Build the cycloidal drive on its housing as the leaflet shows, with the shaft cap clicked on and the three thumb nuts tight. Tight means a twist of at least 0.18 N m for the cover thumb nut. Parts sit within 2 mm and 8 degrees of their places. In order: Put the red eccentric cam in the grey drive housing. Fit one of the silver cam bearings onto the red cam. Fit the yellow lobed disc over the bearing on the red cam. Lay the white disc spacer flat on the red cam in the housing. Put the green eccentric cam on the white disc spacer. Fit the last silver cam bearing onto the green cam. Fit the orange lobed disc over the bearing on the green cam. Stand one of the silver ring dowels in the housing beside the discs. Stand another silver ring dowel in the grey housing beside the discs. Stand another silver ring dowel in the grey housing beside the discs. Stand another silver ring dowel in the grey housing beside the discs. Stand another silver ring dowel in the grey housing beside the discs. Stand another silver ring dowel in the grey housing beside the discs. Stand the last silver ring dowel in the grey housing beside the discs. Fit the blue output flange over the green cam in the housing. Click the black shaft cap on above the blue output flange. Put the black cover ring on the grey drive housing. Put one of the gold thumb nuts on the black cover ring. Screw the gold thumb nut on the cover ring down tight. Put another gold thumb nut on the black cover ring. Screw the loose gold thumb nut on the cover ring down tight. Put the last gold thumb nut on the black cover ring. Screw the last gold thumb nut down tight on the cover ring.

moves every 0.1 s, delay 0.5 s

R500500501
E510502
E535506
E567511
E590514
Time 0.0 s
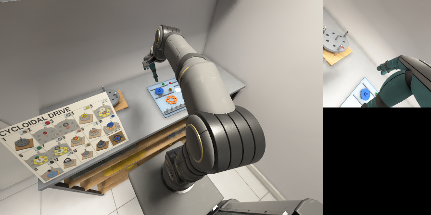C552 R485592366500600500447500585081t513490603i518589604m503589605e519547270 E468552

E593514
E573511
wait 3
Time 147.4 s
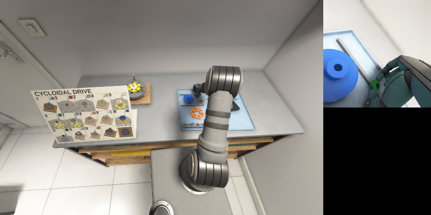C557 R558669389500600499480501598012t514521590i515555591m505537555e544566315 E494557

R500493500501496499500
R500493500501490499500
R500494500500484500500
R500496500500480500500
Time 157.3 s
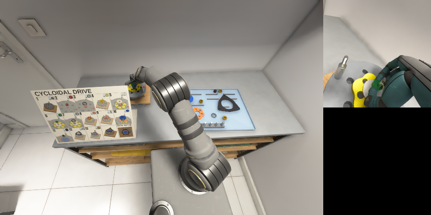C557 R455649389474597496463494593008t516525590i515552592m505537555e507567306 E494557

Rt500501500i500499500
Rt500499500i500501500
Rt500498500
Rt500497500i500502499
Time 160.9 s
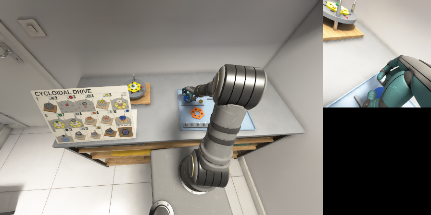C557 R537656365475597494464496593016t515520590i514559592m505537562e541554296 E494557

R550513479
R541511483499500499500
R530508488
R521506492
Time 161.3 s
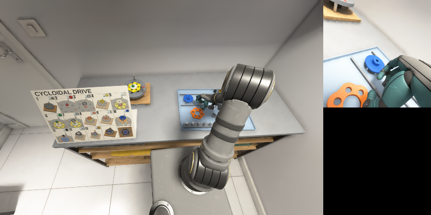C557 R559662356476597493464498593016t515520590i514559592m505537562e549558299 E494557

hold
R505501498
hold
hold
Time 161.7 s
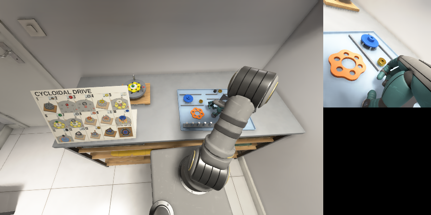C557 R576667349477597492464499593016t515520590i514559592m505537562e556563303 E494557

R500500500
hold
hold
hold
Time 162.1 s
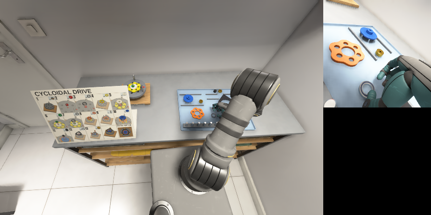C557 R581668347477597491464500593016t515520590i514559592m505537562e559565304 E494557

R499501501
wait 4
R498504499500499499500t499494500i499505499
R497509499500498499500
R496513499i499505500
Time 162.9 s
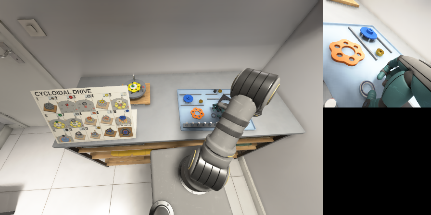C557 R581669347477597491464500593016t515520590i514559592m505537562e559565304 E494557

R497514499500498499500
R497512499
R498510499
R498507500
R499505500
hold
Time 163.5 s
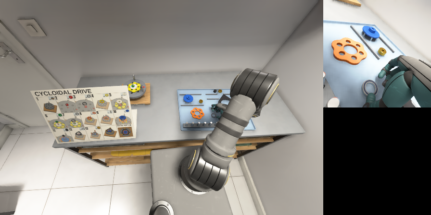C557 R580671346478597491463500593023t514515590i513564591m505537562e559565305 E494557

hold
hold
Rt500504500i500495500
hold
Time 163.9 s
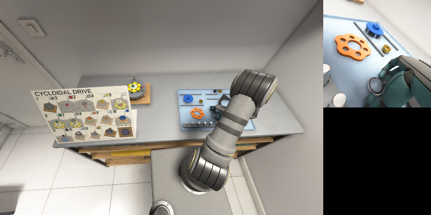C557 R579674346479597491461500592024t514514590i513565592m505537562e560567306 E494557

hold
Rt500503501i500496501
Ri500496501
Rt500499501i500500501
Rt499500500i500498499m500500499
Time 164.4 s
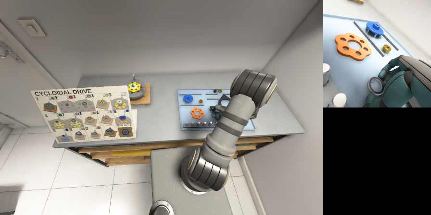C557 R579675346479597491462500592022t514515590i514563591m505537562e560567306 E494557

R499502500t500501500i501497499m500500497
R499500500
R499498500t500503499i501496499m500500497
R499496500m500500497
R500493500t500503499
R500490500t500501500i500497500m500500497
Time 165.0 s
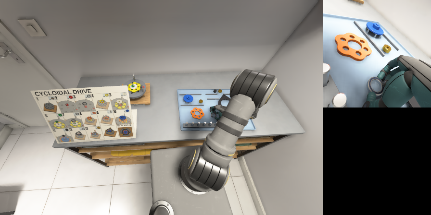C557 R579675346479597491462500592018t514517590i514559591m505537562e560567306 E494557

R500487500m500500499
R500487500
R500487501
R500489501
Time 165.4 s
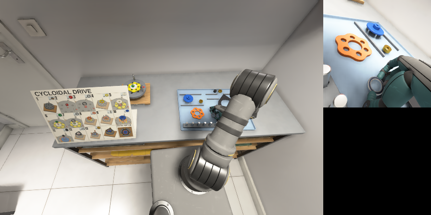C557 R579671347479597491461500592017t514519590i515558591m505537558e560564307 E494557

hold
hold
Rt500502499i500496499m500500501
hold
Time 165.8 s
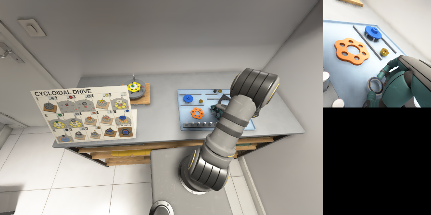C557 R579670346479597491461500592017t514519591i514559592m505537556e559565304 E494557

hold
R501500505
R501500510
R500500519
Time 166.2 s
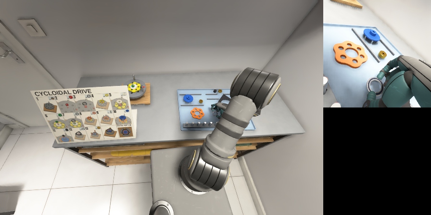C557 R579668346479597491461500592017t514518591i514558592m505537556e558563303 E494557

R500500526
R500501535500500501500
R501501541
R501501545
R501501544500501500500e498519519
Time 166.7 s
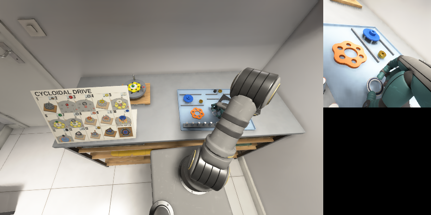C557 R579668347479597491461500592017t514519591i514558592m505537557e558564304 E494557

R500501541
R500500536
R500500530t500503499m500500499
R501500524t500502499
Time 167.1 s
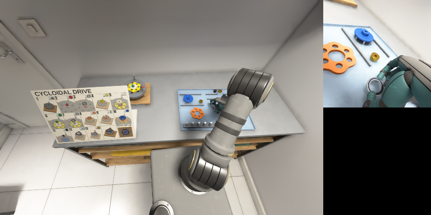C557 R579669357478597490461500592017t514519591i514558592m505537557e558567307 E494557

R501500518
R500500513
Rm500500501
hold
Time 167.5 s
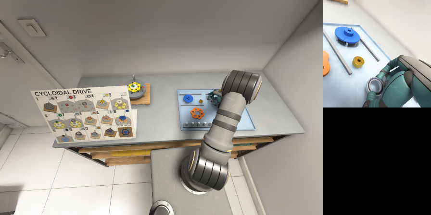C557 R580666371478597490462501592017t514519591i514558592m505537557e558570314 E494557

R500500501
hold
hold
R500502500
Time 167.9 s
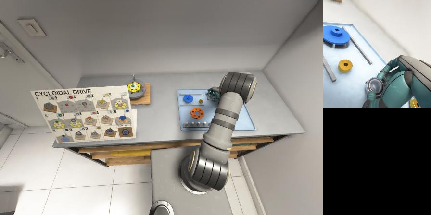C557 R580666378478597490462501592017t514519591i514558592m505537556e558574316 E494557

R500504500
R499506500
R499505500
R499504500
R500503500
hold
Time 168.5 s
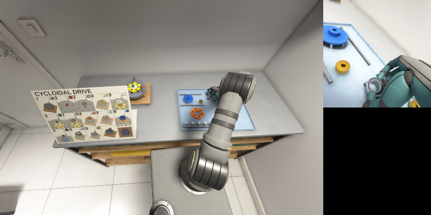C557 R580666379478597491462500593017t514519591i514558592m505537557e558574317 E494557

hold
hold
R500500500i501497499
Rt500501500i500499500
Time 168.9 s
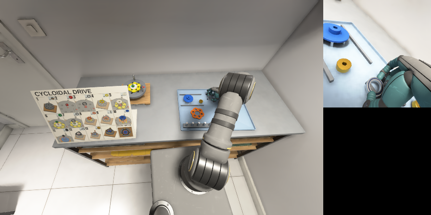C557 R580668379478597491462500593017t514519591i514558592m505537557e559575317 E494557

Rt500499500i500501500
Rt500498500
Rt500497500i500502500
Rt500497500i500503500
Rt499497500i499505500m500500502
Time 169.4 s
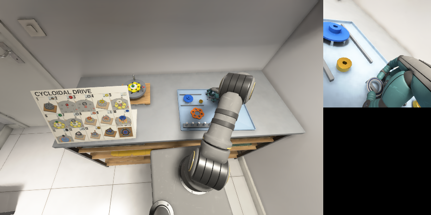C557 R580669379478597491462500593017t514519591i514558592m505537557e559575317 E494557

Rm500500503
Rm500500504
Rt500500499i500501499
R500500500m500500502
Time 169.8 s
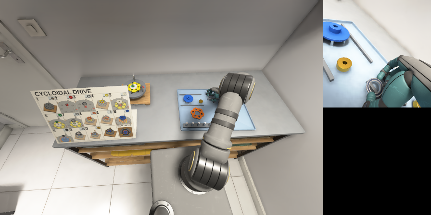C557 R580669379478597491462500593019t514517591i514559592m505537557e559575317 E494557

R500503500501499500500
R499505499
R499506499
hold
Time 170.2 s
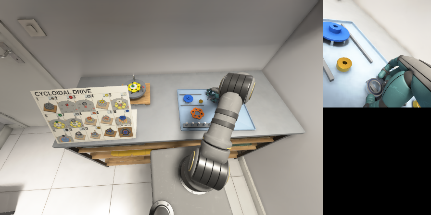C557 R580669379478597491462500593024t513514591i513564592m505537560e559575317 E494557

R500503500
hold
hold
hold
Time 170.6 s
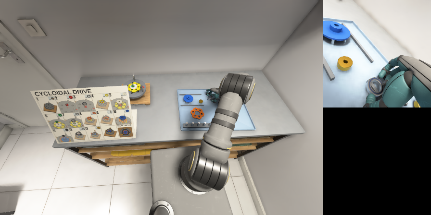C557 R580670379478597491461500592024t513514590i513564591m505537562e559576317 E494557

hold
Rt500504500i500495500
hold
hold
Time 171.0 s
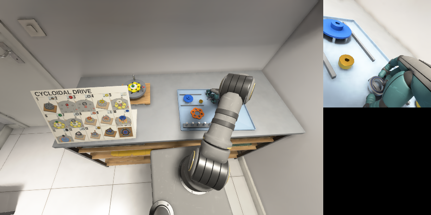C557 R580671379478597491461499592024t513514590i513564591m505537562e559576318 E494557

Rt500502500i500495500
Rt500498500i500499500
Rt500500499i500498499m500500499
Rt500503499i500497498m500500497
hold
Rt501504499i501496499m500500497
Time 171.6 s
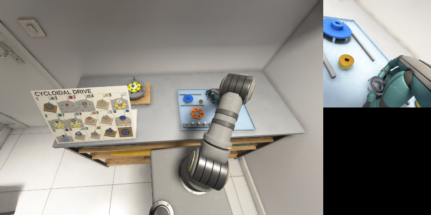C557 R580671379478597491461499592019t514517590i514560591m505537562e560576318 E494557

Rt501504499i501495499m500500497
R500499500
R500497500m500500497
R499493500
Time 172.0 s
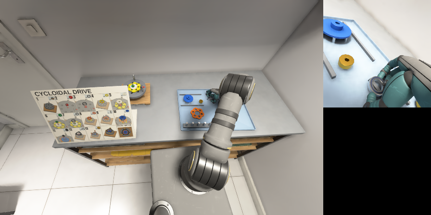C557 R580671379478597491461499592018t513517590i514559591m505537561e560576318 E494557

R497488501
R487484502m500500498
R472483504
R455483505
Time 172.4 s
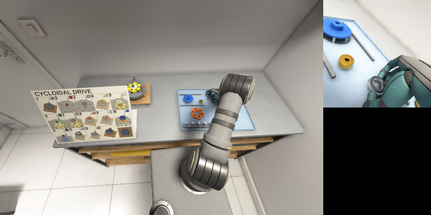C557 R580671379478597491461499592017t514519590i514559591m505537557e560576318 E494557

R442482507500499500500m500501499
R435481508e467476490
R432480508e466478489
R431481508500499500500
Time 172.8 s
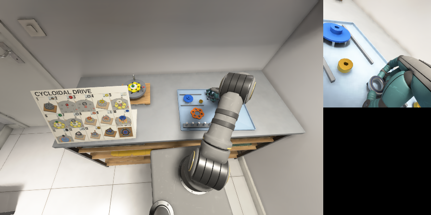C557 R579668379478597491461499592016t514519590i514559591m505537555e558574317 E494557

R431481508
R431481508500499501500
R431481508500499501500
R431481508
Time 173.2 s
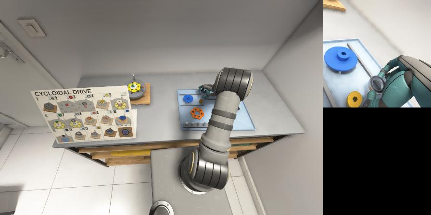C557 R563662381478597491461499592017t514519590i514559591m505538553e550567314 E494557

R431481508500498500500
R431480509
R432480509
R431480509
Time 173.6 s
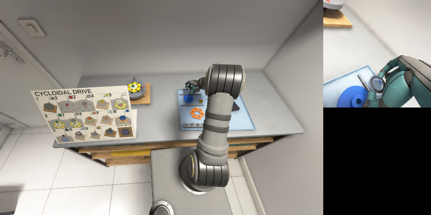C557 R540656384478597491460499592017t514519590i514559591m505538553e540561310 E494557

R431481508
R431481508500499500500
R431482507e468506497
R431483506e467508497
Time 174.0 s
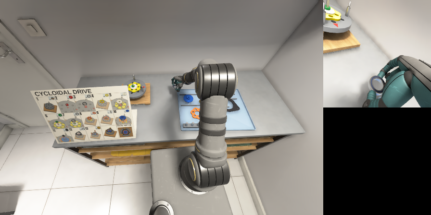C557 R518650386479597491459499591017t514519590i514559591m505538553e533558307 E494557

R430485504501499501500e466511497
R432488502
R436492499
R444497496
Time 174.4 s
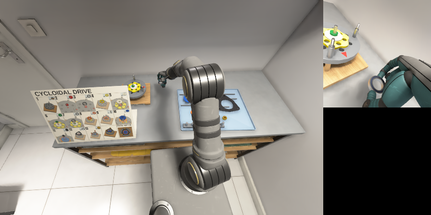C557 R496644389479597491458500591017t514519590i514559591m505538553e524558305 E494557

R454502495
R467506496
R482510498
R493510499500500500500t499502499
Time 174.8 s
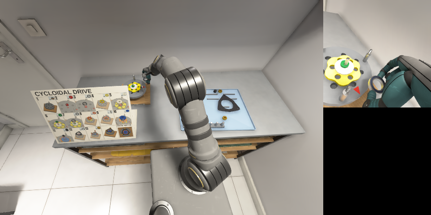C557 R474639391479597490457499590017t514519590i514559591m505538553e514561304 E494557

R499507500
hold
hold
hold
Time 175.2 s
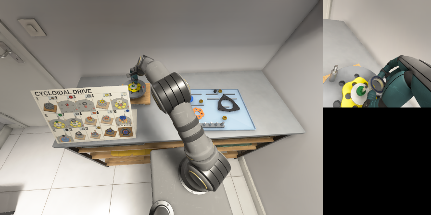C557 R457639390479597491457499590017t514519590i514559591m505538553e506565303 E494557

hold
R501499500
hold
R502498500
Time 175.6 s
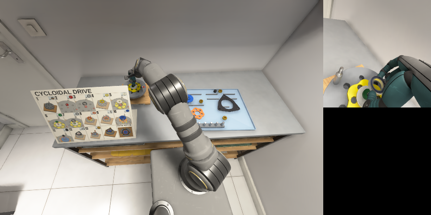C557 R455642389479597491457499590017t514519590i514559591m505538553e505566304 E494557

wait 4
R501504500499500501500
R500508499
R500512499498500501500
R500513499
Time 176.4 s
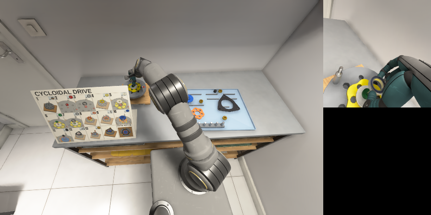C557 R455641390479597491457499590017t514519590i514559591m505538553e505566304 E494557

R501513500499500501500
R501512500
R501511500
R501509500
R501508500
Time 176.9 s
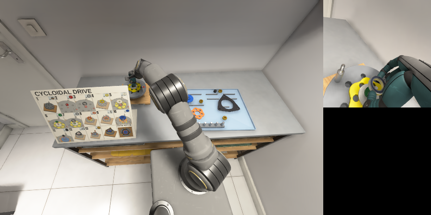C557 R455644389478597489457500590017t514519590i514559591m505538553e505567305 E494557

R501506500
R501505500
R501503500
hold
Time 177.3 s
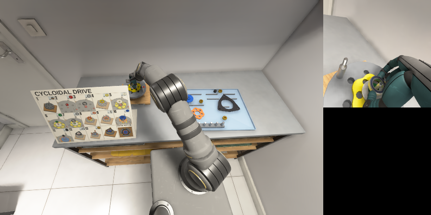C557 R455648389477597489457500590017t514519590i514559591m505538553e505568307 E494557

hold
hold
R501494500
R501487500
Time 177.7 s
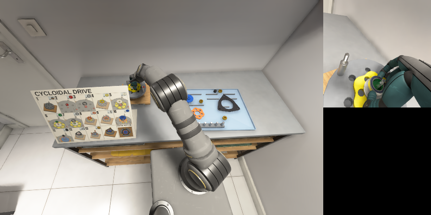C557 R455650389477597489457500590017t514519590i514559591m505538553e505569307 E494557

R504477500501499498500
R507470500502496496500
R512470500504493492500
R516474501506491490500
R518479501507490488500
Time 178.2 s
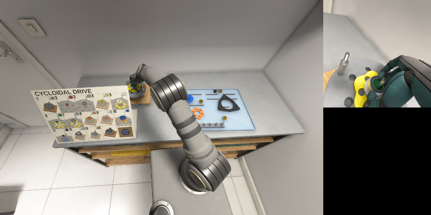C557 R455650389477597489457500590017t514519590i514559591m505538553e505569308 E494557

R517483501507490489500
R516486500506491490500
R513489500505493492500
R510492500504495494500
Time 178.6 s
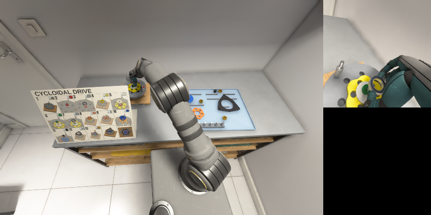C557 R457642389483598491453500588017t514519590i514559591m505538553e506566305 E494557

R507494500503496496500
hold
hold
hold
